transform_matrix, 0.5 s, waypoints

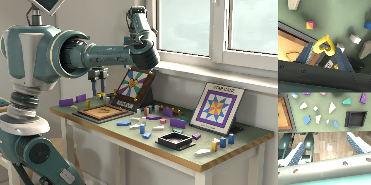R 300 -310 281, 0 0 -100, 20 -98 0, 110. L 416 119 75, 0 -3 -100, 96 27 -1, 57. Base. Camera -763 -1481 572, 65 72 -25, 74 -68 -2
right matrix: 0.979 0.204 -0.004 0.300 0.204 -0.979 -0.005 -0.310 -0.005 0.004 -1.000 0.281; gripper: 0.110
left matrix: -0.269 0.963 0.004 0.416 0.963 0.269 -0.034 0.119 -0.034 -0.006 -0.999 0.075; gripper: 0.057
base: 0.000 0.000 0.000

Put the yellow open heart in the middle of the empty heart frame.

right matrix: 0.979 0.204 -0.003 0.300 0.204 -0.979 -0.004 -0.310 -0.004 0.003 -1.000 0.281
left matrix: -0.926 0.372 0.065 0.368 0.371 0.928 -0.027 0.035 -0.071 0.000 -0.998 0.074; gripper: 0.051
